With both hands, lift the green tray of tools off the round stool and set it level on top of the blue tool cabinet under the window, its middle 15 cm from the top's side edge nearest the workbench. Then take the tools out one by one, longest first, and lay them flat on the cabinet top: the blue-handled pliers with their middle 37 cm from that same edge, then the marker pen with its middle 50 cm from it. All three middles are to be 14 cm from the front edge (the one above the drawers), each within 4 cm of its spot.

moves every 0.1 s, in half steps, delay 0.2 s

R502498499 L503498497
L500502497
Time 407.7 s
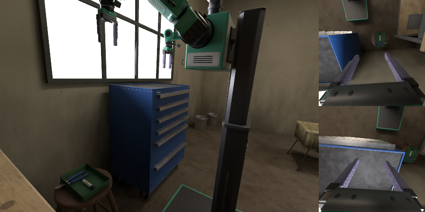C513 R513489542500600500445500416080e585425532 L432466447500600500445500416080e478420390

L491518492497506503500
L477546485493516504500
L461578475487524503500
L451608465483534504500e466554502
L446632453478546505500e463568496
L449650444473558504500e467578491
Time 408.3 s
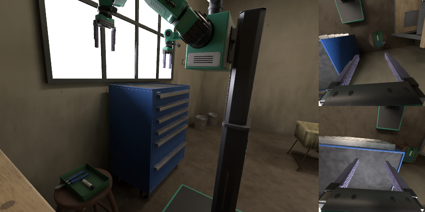C513 R513489542500600500445500416080e584425532 L427476444498600495437495423080e475424390

R503498497 L460662435470566501500e471584487
L473666429470572498500e478584482
L486664426469578494500e487588475
L502656426470582491500e493586472
L516644430471580490500e500576472
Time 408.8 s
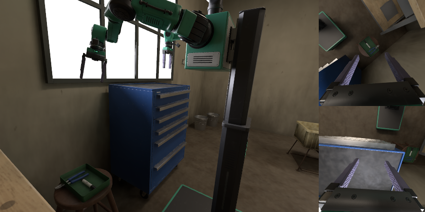C513 R512489542500600500445500416080e585425532 L415516430489596473407481469080e467444387

Re496504501 L526626440474574487500e506566472
L532602451479564486500e508558475
L531578459484552487500e511542476
L527556470490538490500e509528482
L517532483493522495500e507516489
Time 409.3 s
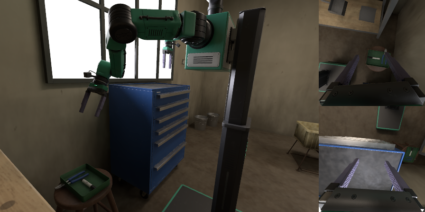C513 R512489542500600500445500416080e585425533 L419553413476589462408493540080e468463379

L509512492497510497500
hold
hold
hold
hold
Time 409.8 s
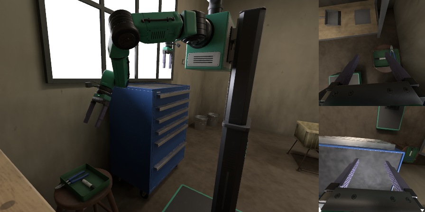C513 R513489542500600500445500416080e585425533 L422561408474588461418500557080e469468376

hold
L503496497
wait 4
R504502502500506503500
R506506511496514508500e515506503
R511512520491524515500e528510503
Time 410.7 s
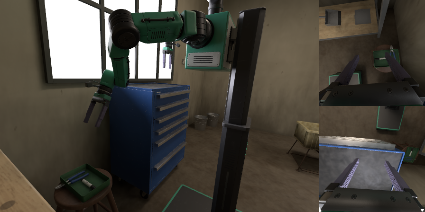C513 R513489542500600500445500417080e585425533 L423561408474588461418500557080e469467376

R514518527488536520500e541518506
R514526530483546524500e550528508
R510532528477554529500e556538508
R502540522470560532500e560552507
R493548511461562534500e559566506
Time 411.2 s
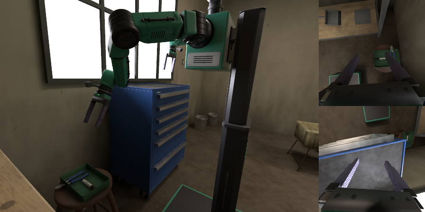C513 R515495548482598492423480439080e594429534 L423560408474588461418500557080e469467376

R479554496455564537500e552578504
R463554476447564536500e545586502
R445548455438562535500e527598501
R428542435433556532500
R415532412430548529500e496606498
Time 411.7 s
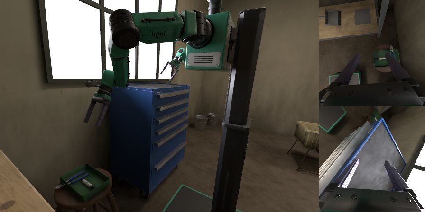C513 R509508547443578476419442506080e609448535 L423560408474588461418500557080e469468376

R407520395429540524500e477594498
R404502382430532519500e462588498
R412492373432524514500e454582494
R422482370438516509500e448570493
R436476374445508506500e445558493
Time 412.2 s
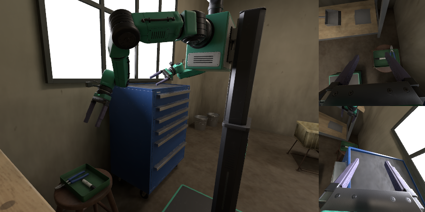C513 R485514522417543464446454570080e607475535 L423560408474588461418500557080e469467376

R450474386454504501500
R464476403463500499500
R478480422473498499500
R488488448483500498500
R496492473492500499500
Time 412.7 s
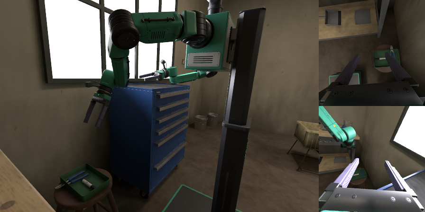C513 R469508491414522454451488586080e593489533 L423561408474588461418500557080e469468376

hold
hold
hold
R503500500
R498500494500502500495
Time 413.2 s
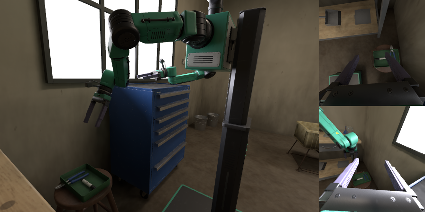C513 R468507486414520453451493587080e590491532 L423561408474588461418500557080e469468376

R482502478500504497500
R467504463501510492486
R456512453501516486500e415444528
R451522450503522482482e396438518
R450542448505530475500
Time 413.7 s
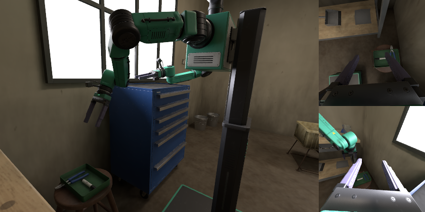C513 R463508481413523458455495589063e583489534 L423560408474588461418500557080e469468376

R451558450507536471484
R455572454507538471500
R460582458507538474492
R468588464504536476500
R476592471504532479500
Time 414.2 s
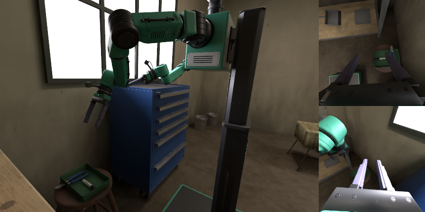C513 R448522468412544484482498598021e553479531 L423561408474588462418500557080e469467376

R484596477502526483500
R489594480498520488500
R494586487496512495500
R498574491494506499500
R502562496494504499500
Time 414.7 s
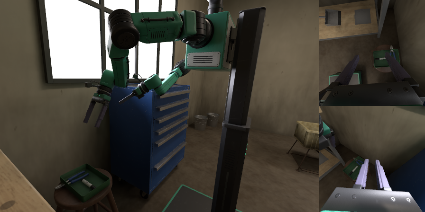C513 R442547461418557506505497600021e538489511 L422561408474588462418500557080e469467376

R503544497
R504522499
R504506499
hold
hold
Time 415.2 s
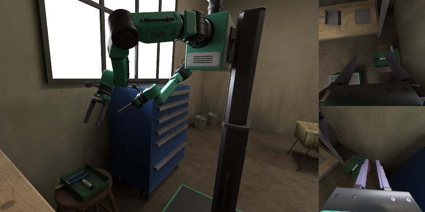C513 R442559461418557507508500600021e539496504 L423561408474588462418500557080e469467376

hold
hold
R503496500
R504496502
R504496502
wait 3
R503500500 L503500500
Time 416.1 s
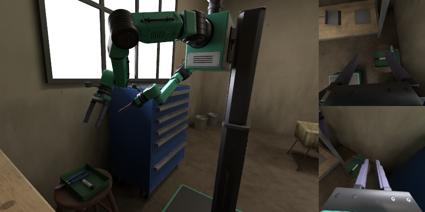C513 R442558461418557506508500600021e539496504 L423561408474588462418500557080e469467376

R503506500e497506500 L503506500e498510504
R503516500e497516500 L503516500e498520504
R500524500e497526500 L501524502e500528503
R500530500e499534498 L501530502e500534503
R503538500e500540500 L503536500e500540503
R503544500e502544499 L503544500e500546503
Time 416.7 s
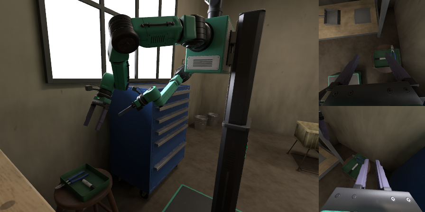C513 R442563461418557507508500600021e539499504 L422565408474588462418500557080e469471376

R503550500e501548494 L503550500e499548506
R503548500e501546494 L503548500e499546506
R503542500e499542498 L503540500e498542504
R503540500e500542500 L501540502e500544503
R503542500e500542500 L501540502e500546503
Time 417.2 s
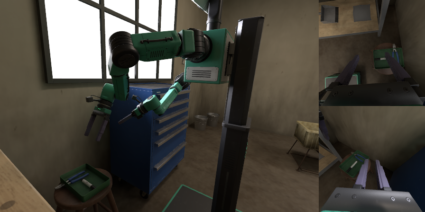C513 R442576461418557506508500600021e539511504 L423578408474588461418500557080e469483377

R503542503e500542500 L503540500e500544503
R501538502e500540500 L503538500e500542503
R503536500e500540500 L503536500e500540503
R503538500e499540498 L503538500e500542503
R503538500e500540500 L503538500e500542503
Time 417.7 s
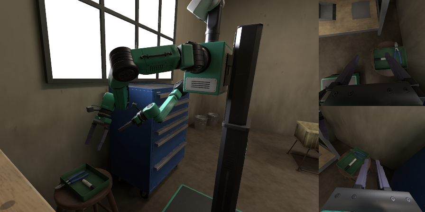C513 R442587461418557506508500600021e539522504 L423589408474588461418500557080e469494377

R503538500e500540500 L503538500e500540503
R503536500e500540500 L503536500e500540503
R501536502e500540500 L501536502e500540503
R501540502e499542498 L500540500e500542503
R503540500e499542498 L502540499e500544503
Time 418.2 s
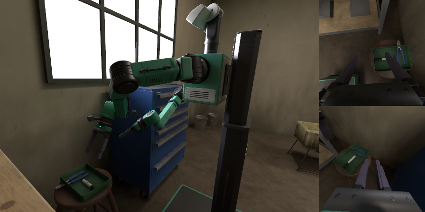C513 R442598461418557506508500600021e539533504 L423600408474588461418500557080e469505377

R502538499e499540498 L503536500e498542501
R503538500e499540498 L503538500e500542503
R503538500e500540500 L503538500e500540503
R501540502e500540500 L501538502e500542503
R501540502e499542498 L501538502e500542503
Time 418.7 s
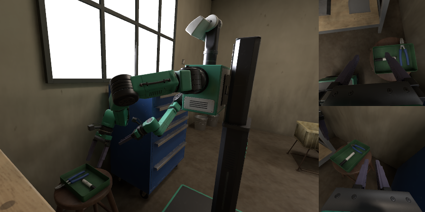C513 R442609461418557507508500600021e539544504 L423611408474588461418500557080e469516377

R503538500e500542500 L502540499e500542503
R503538500e500540500 L502538499e500542503
R503536500e499540498 L503536500e498540501
R500536500e499540498 L503536500e500540503
R500540500e499540498 L503538500e500542503
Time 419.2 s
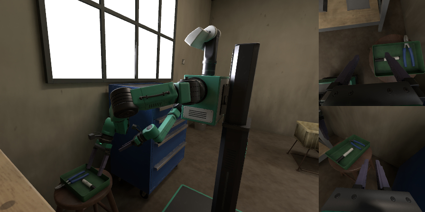C513 R442620461418557507508500600021e539555504 L423622408474588461418500557080e469527377

R502540499e499540498 L501538502e500542503
R503536500e500540500 L501538502e500542503
R503534500e501540502 L502534499e498540501
R501532502e498538504 L502530499e499538498
R501524502e497532505 L503524500e500534497
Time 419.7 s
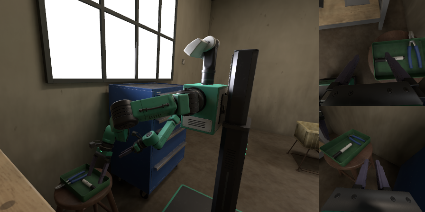C513 R442631461418557507508500600021e539566504 L423633408474588462418500557080e469538377

R503514500e500520503 L503516500e500522500
R502506499e500510500 Le500510503
hold
hold
hold
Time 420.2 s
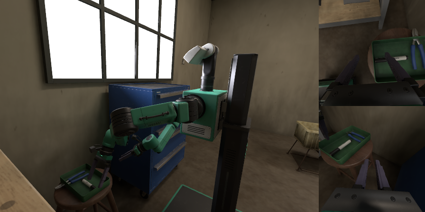C513 R442636461418557506508500600021e539573505 L423638408474588462418500557080e469545376

hold
L493518495498498501460
L488538489498498501460
L489550486500500500460
L489548486501500502469
L493540488
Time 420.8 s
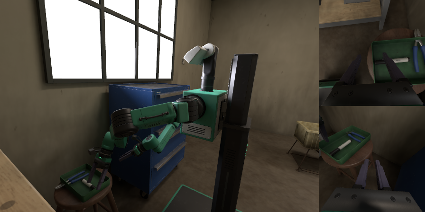C513 R442636461418557506508500600021e539573505 L421642407474588461417500556050e469547378

L495528491
L499514496
hold
hold
L500496500500500500480
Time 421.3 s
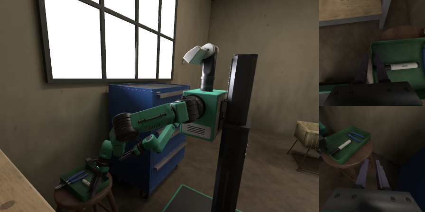C513 R442636461418557506508500600021e539573505 L419652404474588461417500556019e469551381

hold
hold
hold
hold
hold
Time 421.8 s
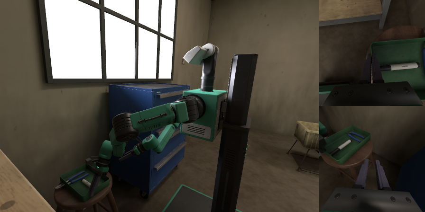C513 R442636461418557507508500600021e539573505 L419652404474588461417500556002e469551381

hold
hold
L503498503
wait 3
L502498499500506500500
L499498496500512500500
L498498491500518500500
L498498488500524500500
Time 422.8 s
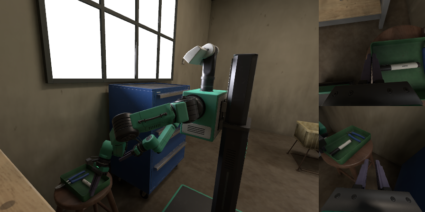C513 R442636461418557506508500600021e539573505 L419652404473588462419500558002e469551381

L498498488500530500500
L494498487500532500500
L494498489500534500500
L492498491500536500500
L492498494500534500500e516504469
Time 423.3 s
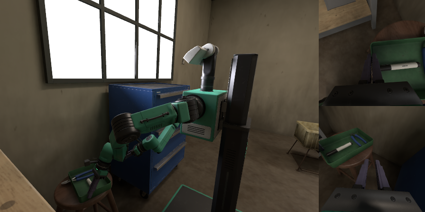C513 R442636461418557506508500600021e539573505 L417652401464588470436500577002e471550374

L491498495500534500500e516508472
L492498499498534501500
L491498502500536500500
L490498503500536500500
L489498506500534500500
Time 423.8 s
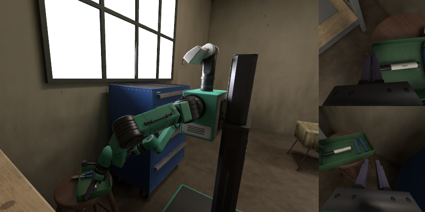C513 R442636461418557506508500600021e539573505 L415652400456588483464500593002e474550366

L492498509498532501500
L492498512498532501500
L493498511500530500500
L495498509500524500500
L496498508500518500500
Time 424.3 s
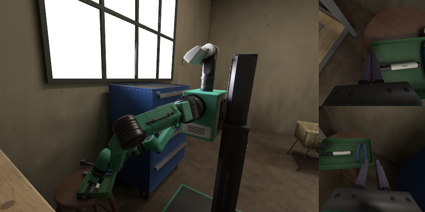C513 R442636461418557507508500600021e539573505 L412652403453588498495500600002e476548363

L498498507500512500500
L500498503500506500500e505506496
hold
hold
hold
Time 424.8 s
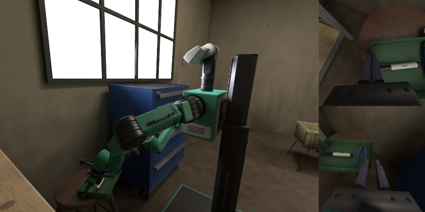C513 R442636461418557507508500600021e539573505 L411652404453588503507500600002e477549362

R494510502500498500500
R484524505
R475536505500498500500
R473542504500498500500
R477540503
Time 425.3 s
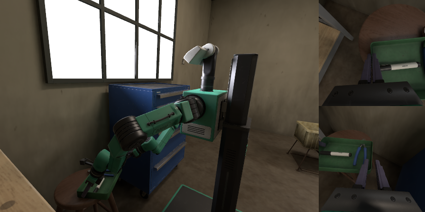C513 R439639461418557506507500600021e539574503 L411652404453588503507500600002e477549362

R481534502
R486524501
R490516500
R496506501
hold
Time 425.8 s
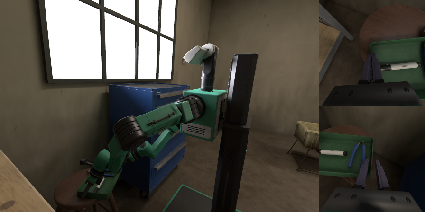C513 R433649462418557505506500600021e537578491 L411652404453588503507500600002e477549362

R503498500
R503498500500500500480
hold
hold
hold
hold
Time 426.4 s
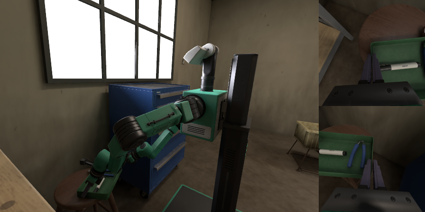C513 R433650462418557505506500600002e537578489 L411652404453588503507500600002e477549362

hold
R501496502
R501490502e500492497 L503490500e498494501
R501482502e500482497 L503482500e498484501
R501470502e500474497 L500470500e498474501
R503462500e500468497 L502462499e498468501
R503454500e500460500 L503454500e500462500
R504448502e499456506 L503448500e502458499
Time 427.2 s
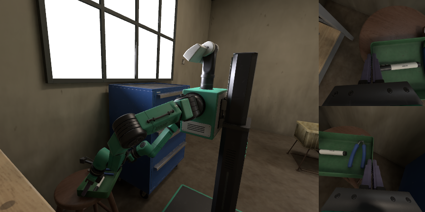C513 R433647462419558505506500600003e537575489 L411649404453588503507500600002e477546362

R504444502e498454510 L503444500e502454496
R503446500e498456507 L502446499e500454497
R501452502e498458501 L500452500e500460500
R501456502e500460497 L501456502e500462500
R501456502e502460499 L503456500e500460500
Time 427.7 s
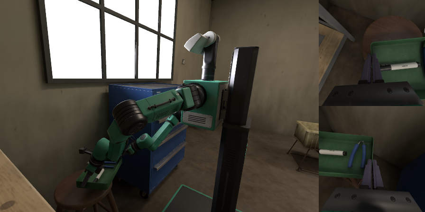C513 R433634462419558505506500600003e537563491 L411636404453588503507500600002e477534361

R503456500e502460499 L503456500e498460501
R504454502e500460500 L503454500e500460500
R503456500e500460497 L503456500e498460501
R503458500e500460497 L502458499e498462501
R503458500e500460497 L503458500e498462501
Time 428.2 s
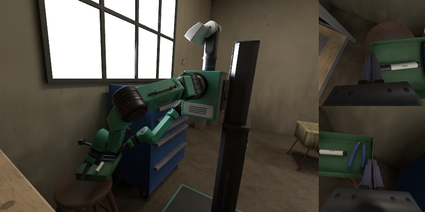C513 R433623462418558505506500600003e537553491 L411625404453588503507500600002e477523361

R503456500e500460497 L503456500e498462501
R504454502e500458500 L503454500e500460500
R504454502e499458498 L503454500e500460500
R503456500e500458497 L503456500e498460501
R501454502e500460500 L502454499e498458501
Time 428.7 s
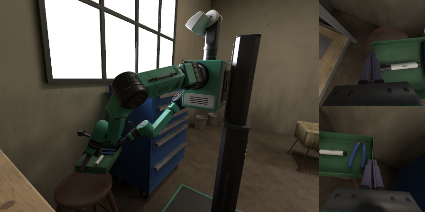C513 R433613462418558505506500600003e537542491 L411615404453588503507500600002e477513361

R503458500e500462497 L503456500e498462501
R504456502e500460500 L503456500e500462500
R504456502e500460497 L503456500e500462500
R503454500e500458497 L503454500e500458500
R503454500e500458500 L503454500e498458501
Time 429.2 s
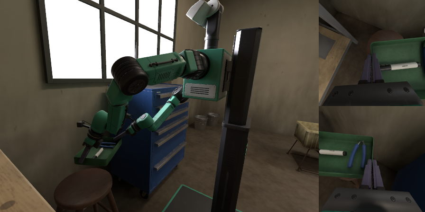C513 R433602462418558505506500600003e537531491 L411604404453588503507500600002e477502361

R503456500e499460498 L503456500e498460501
R504458502e500462497 L503458500500502503500e500462500
R504458502e502460496 L503456500e500462503
R504452502e499458498 L503452500e500458500
R503452500e499456498 L503454500e500458500
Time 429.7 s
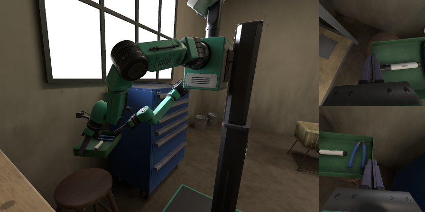C513 R433591462418558505506500600003e537520491 L411593404453588503507500600002e477491361

R503454500e499458498 L503454500e498460501
R503456500e499460498 L503456500e500462500
R503456500e499460498 L503456500e500462500
R504460502e501462494 L503460500e500464503
R504468502e500464484 L503466500e496466508
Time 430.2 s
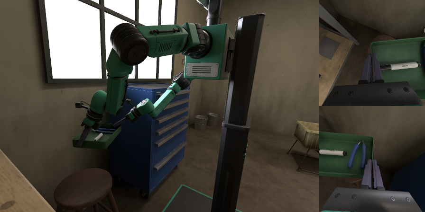C513 R433580462418557505506500600003e537509491 L411582404453588503507500600002e477480361

R503478500e500474487 L503476500e498476507
R503486500e499488493 L503486500
Re500496497
hold
hold
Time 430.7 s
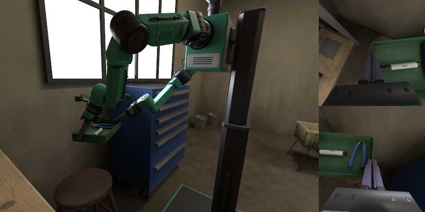C513 R433574462418557505506500600003e537502489 L411576404453588503507500600002e477472362

R508478506 L508476506
R511458514 L511456514
R515440524 L513440523
R517428530 L516428529
R521414535500502503500 L516414536500506500500
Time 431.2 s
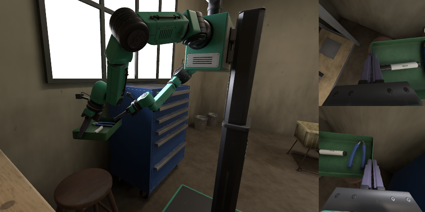C513 R433570463418558505506500600003e537500494 L412572405453588503507500600002e477471361

R525402537500504503500 L514402540500508500500
R529396538501506502500e510448569 L514398543501510502500
R530394537501508502500e511446561 L513398544501510502500
R532396539501510502500e515450553 L512398547501512502500
R533398540498510501500e518452547 L512400550500512500500
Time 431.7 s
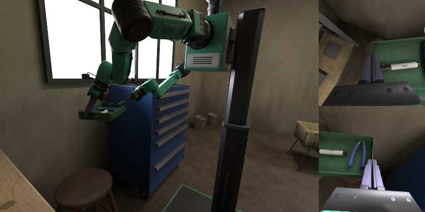C513 R439548472419557508510500600003e540490514 L415550415453588504511501599002e480465356

R537402545498512501500 L513404557500514500500
R542406551501512502500 L516410564501514502500
R547416560501512502500 L521420576501514502500
R550426568501512502500 L524428583501516502500
R554440575501512502500 L528442591501516502500
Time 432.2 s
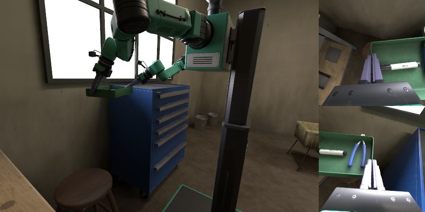C513 R448523483420558517520500598003e546477527 L418525429454588509521501598002e479460357

R557454580500514500500 L533456597501516502500
R560468583500514500500 L534470601501516502500e467480571
R561480584501514502500 L534480604501516502500
R560488586501514502500 L535490603503516503500
R560494586500512500500 L538496603501516502500
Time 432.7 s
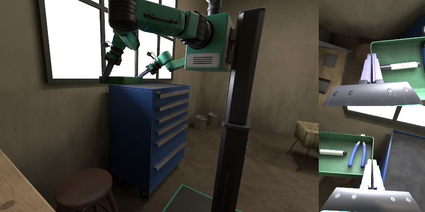C513 R462510503423558527533500594003e562471537 L425512453456589515534501594002e470456372

R560496583500512500500 L537498602501516502500
R560498583500514500500 L535498603501516502500
R557498582500512500500e578482498 L537500602503514503500
R556498584500510500500e577476494 L537500602503514503500
R557498582500510500500 L538500600503514503500
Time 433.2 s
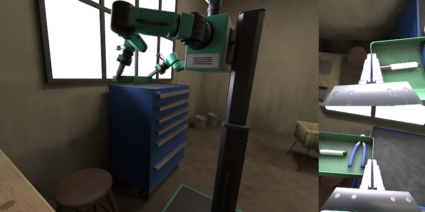C513 R477509526426557536545500590003e585468541 L434511482459589520545501589002e465454395

R556498581500510500500 L537502599501512502500
R553498583502508499500 L539500598503510503500
R551498585502506499500 L539500598504510502500e538504593
R551498588500506500500 L541500598e549504594
R548502587 L542504592e560510596
